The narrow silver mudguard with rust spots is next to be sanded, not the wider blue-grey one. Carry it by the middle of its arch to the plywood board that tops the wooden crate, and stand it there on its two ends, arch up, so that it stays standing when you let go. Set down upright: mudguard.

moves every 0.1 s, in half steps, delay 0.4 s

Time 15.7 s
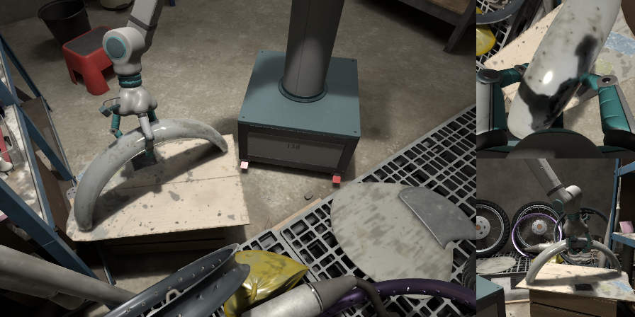C551 R424670402500592462442531575058t500443678i523524673m481519671e487529473

R500500500
R500502500
R500504500
R500504500
R500504500
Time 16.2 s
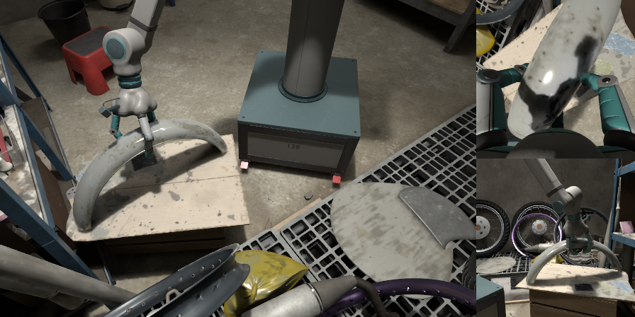C551 R424670402499592462442531575058t500443678i523524673m481519672e487529473

R500502500
R498500500
R500502502
R500502502
R500502500
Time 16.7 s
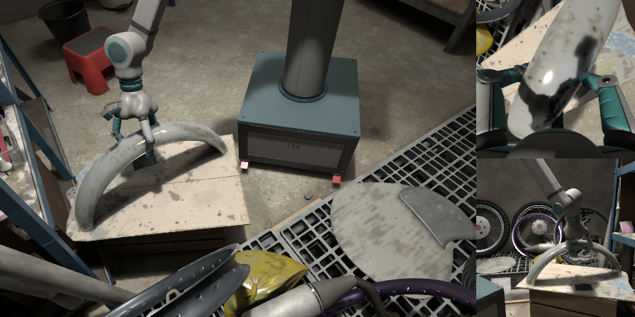C551 R424672402499592462442531575058t500443678i523524673m481519672e487532473

R500502500
R500504500
R500496502
R502494502i493486496m502491498
hold
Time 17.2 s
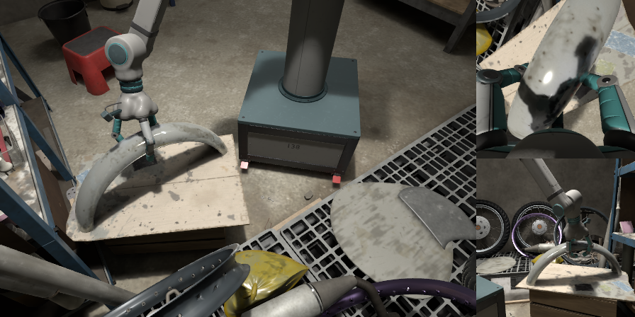C551 R424674402499592462442531575058t500443678i523524673m481519672e487533474

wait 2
Rt500524494i494484496
R500500500t500516497i495492498m502495499
Rt500504500i499497500m500499500
Rt500498500i501500500m499501500
Rt500497500i504501500m497501500
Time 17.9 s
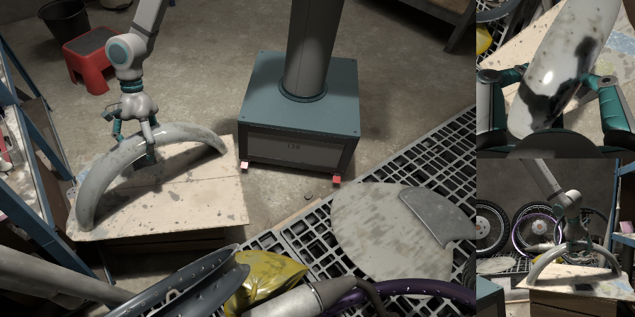C551 R424674402499592462442531575058t500444678i523525673m481518672e488533474

Rt500494500i510503501m490504502
Rt500481500i532513504m465515506
Rt500472499i547521503m449523504
Rt500464500i545516502m443526501
Rt500472500i530510501m463517500
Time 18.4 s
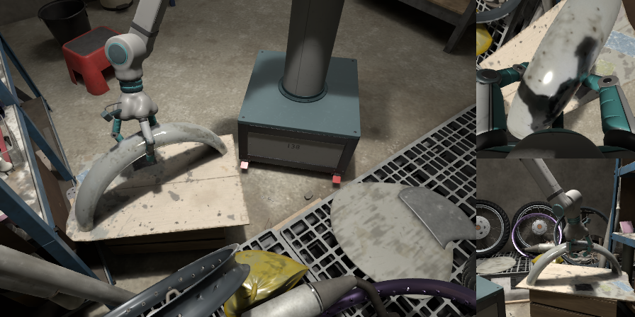C551 R424674402499592461442531575066t500439678i526528674m478521672e487533474

Rt500488500i518505500m483508500
Ri508503501m497501501
Rt500504500
hold
Rt500503500i500499500
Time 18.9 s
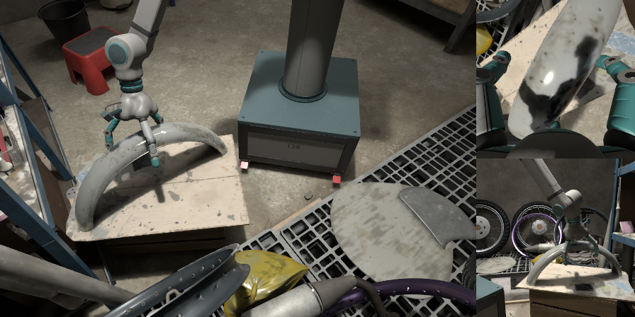C551 R424674402499592462442531575178t500397679i581548678m414550678e487533474

R500498500
R500492502t500501500
R500484506
R500474510
R502464516
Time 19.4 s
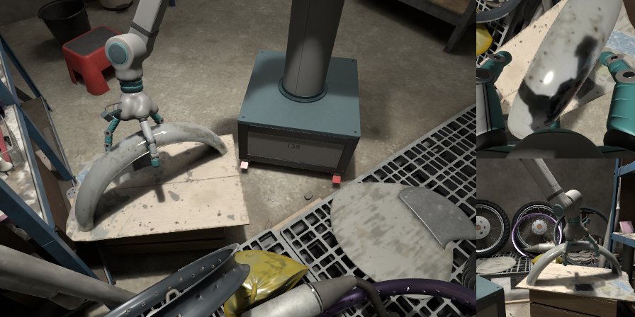C551 R424674402499592462442531575176t500402679i584549679m415549679e487533474

R500452520
R500440522
R500428526
R500422528
R500418528
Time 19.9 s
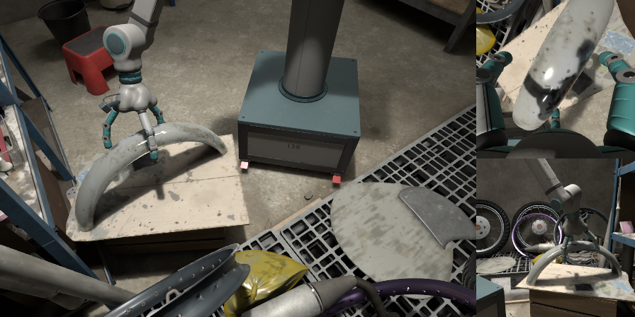C551 R424665405499592461442531575176t500402679i584549679m415549679e487522475

R502420526
R502428524
R502440520
R500450514
R500462510
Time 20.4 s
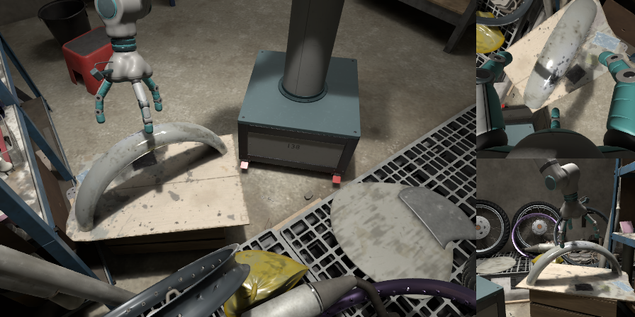C551 R424644412498592461442531575176t500402679i584549679m415549679e488501479

R500474506
R500484504
hold
hold
hold
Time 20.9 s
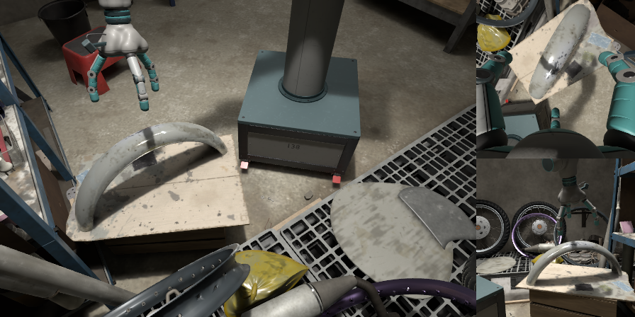C551 R424632416499592461442531575176t500402679i584549679m415549679e490490482

hold
hold
R500500502
hold
hold
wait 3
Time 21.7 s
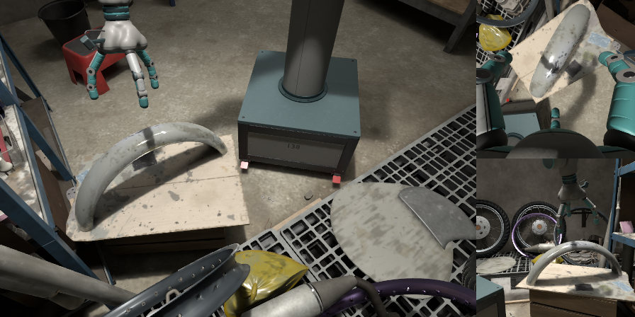C551 R424631416499592462442531575176t500402679i584549679m415549679e490489482

hold
hold
hold
hold
hold
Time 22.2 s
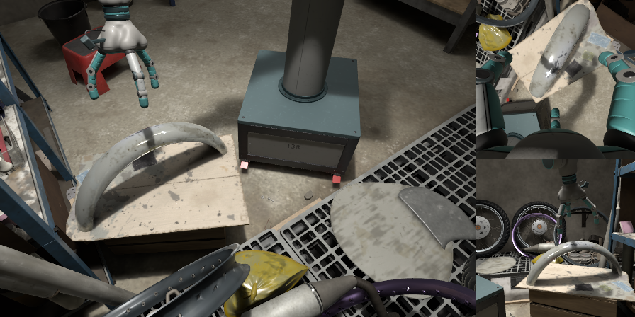C551 R424631416499592462442531575176t500402679i584549679m415549679e490489482

hold
hold
hold
hold
hold
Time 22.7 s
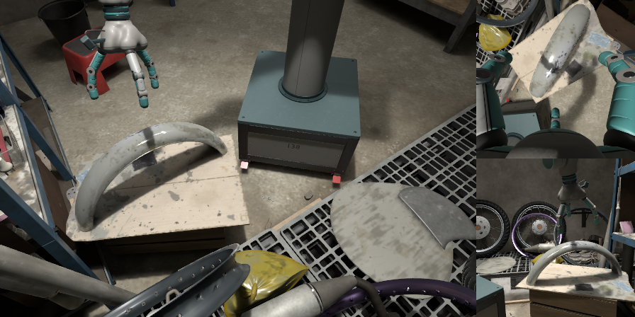C551 R424631416499592462442531575176t500402679i584549679m415549679e490489482

done
